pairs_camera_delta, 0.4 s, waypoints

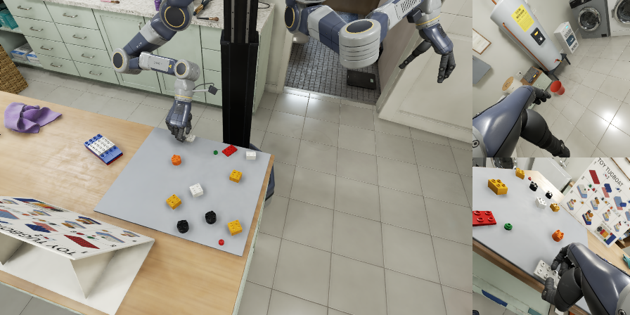R -190 -75 967, -3 67 74, -27 71 -65, 8, tips 18 30 106, 18 62 108, 7 44 70, -10 40 62, -21 39 56. L 594 -275 831, -2 65 76, -76 -50 41, 96, tips 15 12 123, 21 -106 124, 4 -106 125, -13 -107 122, -28 -104 102. Base. Camera 702, 2 -65 -76

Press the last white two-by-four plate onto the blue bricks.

R: position x=-14 y=-21 z=-28 rotation rx=+0.2 ry=-0.1 rz=-0.1 grip=-3 thumb thumb_x=+0 thumb_y=+2 thumb_z=-1 index index_x=+0 index_y=-3 index_z=-1 middle middle_x=+0 middle_y=+0 middle_z=-1 ring ring_x=+0 ring_y=+0 ring_z=-1 little little_x=+0 little_y=+1 little_z=-2 | L: position x=+0 y=+0 z=+0 | base forward=+0 left=+0 turn_left=+0.0
